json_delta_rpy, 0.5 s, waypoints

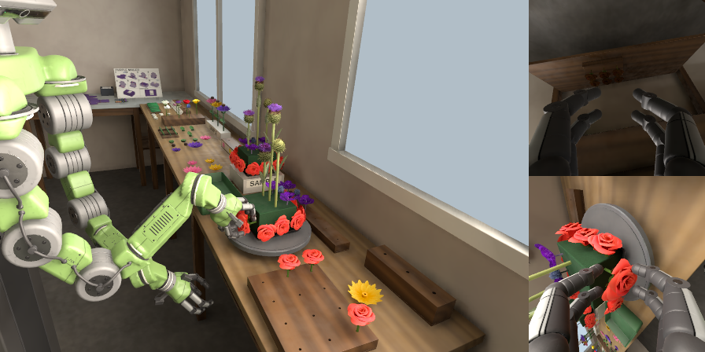R 578 -2 976, 58 42 -70, -68 -23 -70, 40, tips 19 -27 146, 18 29 146, -18 31 146, -18 -30 146. L 447 -14 710, 69 20 -70, -10 98 18, 44, tips 19 30 146, 18 -30 147, -18 -30 147, -18 30 146. Base. Camera 392 -894 1530, 24 88 -40, 97 -25 4

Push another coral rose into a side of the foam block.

{"right": {"position": {"x": 0.0, "y": 0.0, "z": -2.0}, "rotation": {"roll": 0.0, "pitch": 0.2, "yaw": 0.0}, "grip": 0.35, "thumb": {"thumb_x": 0.0, "thumb_y": -2.6, "thumb_z": 0.5}, "index": {"index_x": 0.0, "index_y": 1.0, "index_z": 1.0}, "middle": {"middle_x": 0.0, "middle_y": -1.0, "middle_z": 1.0}, "ring": {"ring_x": 0.0, "ring_y": -0.4, "ring_z": 1.0}}, "left": {"position": {"x": 0.1, "y": 0.5, "z": -0.6}, "rotation": {"roll": -0.2, "pitch": 0.3, "yaw": 0.0}, "thumb": {"thumb_x": 0.0, "thumb_y": 0.6, "thumb_z": 0.0}, "index": {"index_x": 0.0, "index_y": 0.2, "index_z": 0.0}, "ring": {"ring_x": 0.0, "ring_y": 0.6, "ring_z": 0.0}}}
